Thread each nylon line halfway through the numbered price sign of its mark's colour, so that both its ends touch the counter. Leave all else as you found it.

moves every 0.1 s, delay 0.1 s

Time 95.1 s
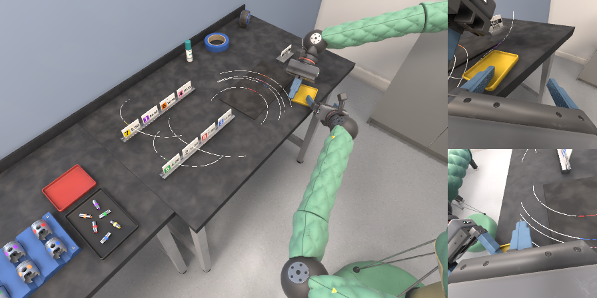C555 R563700444460561432414500551000e704628466 L596711451493536593595532495110e551695283

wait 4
R500498499
R500497499499500501500
hold
R501497499
R500496498
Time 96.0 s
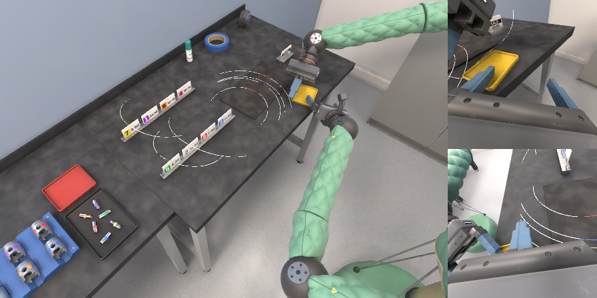C555 R563700444460561431414500551000e704628466 L596711451493536593595532495110e551695283

R500496499499500501500
R500496499
R500495498 L503518500
R499495498499500501500
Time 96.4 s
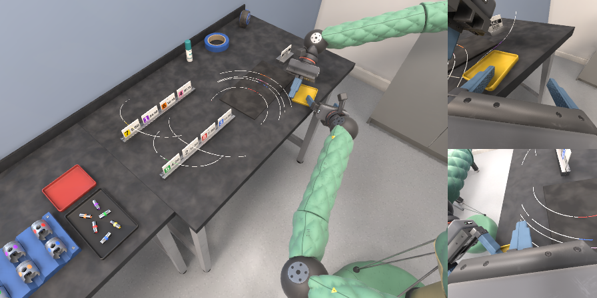C555 R563699444460560431414500551000e705628466 L596711451493536593595532495110e551695283

R499495498
R499495498498500501500
hold
hold
